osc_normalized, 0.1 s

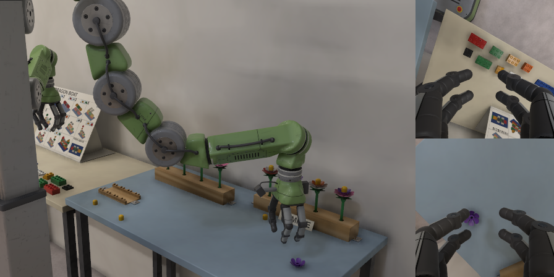R 357 -552 866, 0 1 -100, 58 82 0, 43, tips 18 -29 147, 18 29 147, -18 29 146, -18 -30 147. L 333 440 976, 0 0 -100, -38 93 0, 36, tips 18 26 147, 18 -26 147, -18 -25 147, -18 26 147. Base. Camera -650 -1084 1453, 75 59 -29, 62 -78 1

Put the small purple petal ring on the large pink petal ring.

[-0.017, -0.039, -0.052, 0.001, 0.001, -0.040, 0.31, 0.000, 0.000, 0.000, 0.000, 0.000, 0.000, 0.000, 0.000, 0.000, 0.000, 0.000, 0.000, 0.000, -0.003, 0.001, 0.003, 0.000, 0.000, 0.42, 0.000, 0.000, 0.000, 0.000, 0.000, 0.000, 0.000, 0.000, 0.000, 0.000, 0.000, 0.000, 0.000, 0.000, 0.000]
